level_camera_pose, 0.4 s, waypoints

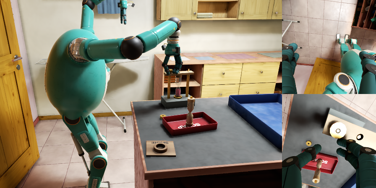R 159 287 1138, 1 100 0, 81 -1 58, 32, tips 0 -25 145, 12 24 146, -12 24 146. L -126 59 1736, 0 100 0, 16 0 -99, 126, tips 0 75 145, 12 -74 147, -12 -74 147. Base. Camera 1355, 0 34 94, 100 1 0
R540572534501600500581499558032t500500500i500500500m500500500 L469515684500600500516500401126t500500500i500500500m500500500 B500500500

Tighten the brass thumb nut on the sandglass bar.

R540572534500600500498500600032t500499500m500501500 L468515684
